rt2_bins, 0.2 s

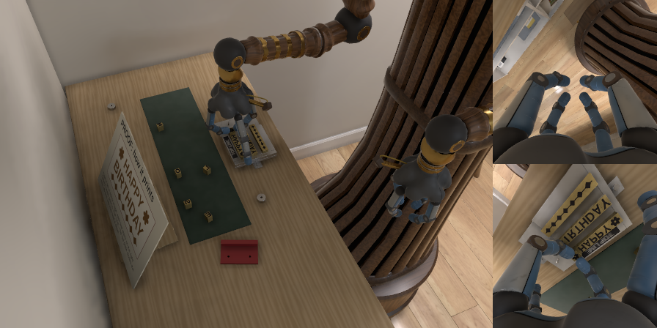R 473 -214 857, 0 0 -100, 100 -6 0, 11, tips 0 -15 163, 134 0 165, 0 16 163, -134 0 165. L 177 240 874, 0 0 -100, -1 -100 0, 34, tips 0 27 179, 27 0 179, 0 -27 178, -27 0 179. Base. Camera 826 638 1844, -27 -57 -78, -91 42 0

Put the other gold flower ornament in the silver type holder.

0 128 129 122 128 128 128 255 128 128 128 128 128 128 128 128 128 128 128 128 128 128 128 128 128 128 210 128 128 128 128 128 128 128 128 128 128 128 128 128 128 128
